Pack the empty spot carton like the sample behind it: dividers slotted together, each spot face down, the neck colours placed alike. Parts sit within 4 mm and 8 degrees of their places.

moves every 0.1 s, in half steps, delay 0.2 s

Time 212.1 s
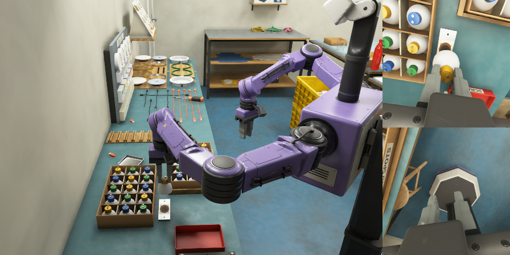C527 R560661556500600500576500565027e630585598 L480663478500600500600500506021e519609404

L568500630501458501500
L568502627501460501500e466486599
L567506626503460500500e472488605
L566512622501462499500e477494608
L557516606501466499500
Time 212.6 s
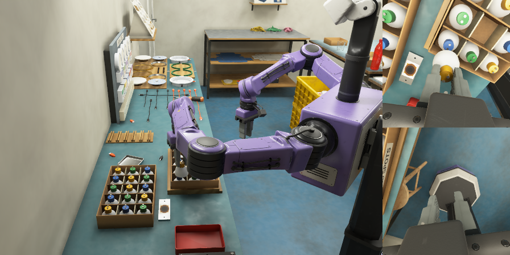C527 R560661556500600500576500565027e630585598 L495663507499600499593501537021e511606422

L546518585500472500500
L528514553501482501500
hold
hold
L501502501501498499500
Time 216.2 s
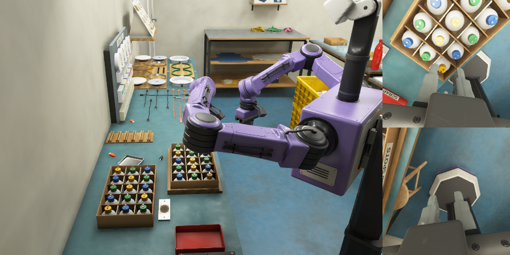C527 R560661556500600500576500565027e630585598 L513650524500600501583500556027e509596440

hold
hold
hold
hold
hold
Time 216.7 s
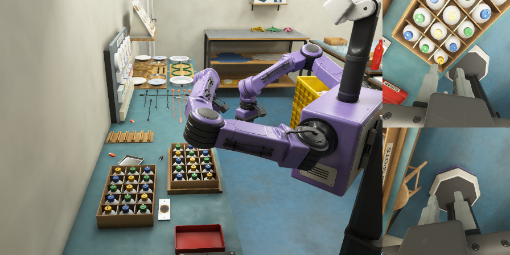C527 R560661556500600500576500565027e630585598 L515644523500600500583500556027e509594439

hold
hold
hold
hold
hold
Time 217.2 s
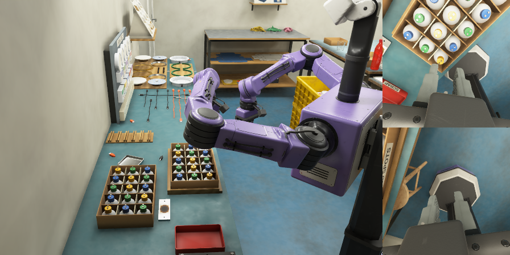C527 R560661556500600500576500565027e630585598 L515644523500600500583500556027e509594439

done
